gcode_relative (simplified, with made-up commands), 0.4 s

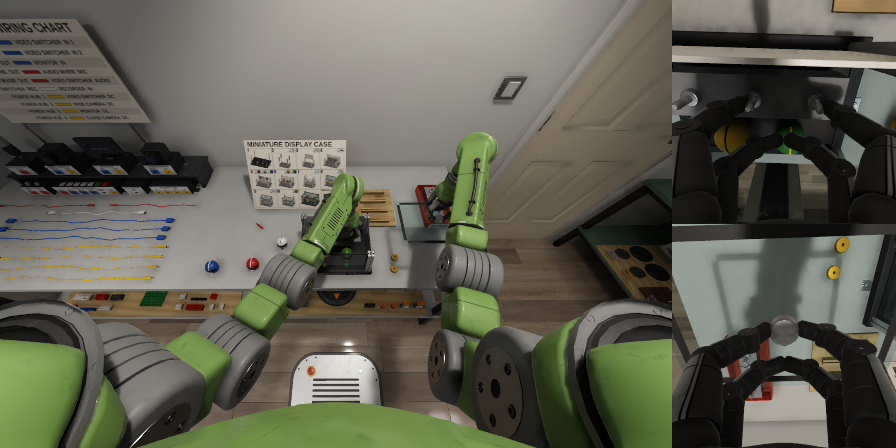R 568 -347 222, 0 0 -100, 0 100 0, 20, tips 18 -17 145, 18 19 146, -18 5 141, -18 -4 141. L 554 -33 99, -2 1 -100, 0 -100 -1, 67, tips 18 42 146, 18 -42 146, -18 -8 140, -18 8 140. Base. Head 0 55. Camera 108 -2 821, 57 0 -82, 0 -100 0

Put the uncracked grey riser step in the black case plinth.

T1 G91 G1 X0.0 Y0.0 Z0.0 A0.0 B0.0 C0.0 S4.9
T2 G91 G1 X0.6 Y-0.2 Z-9.5 A0.0 B0.2 C0.0 S52.5
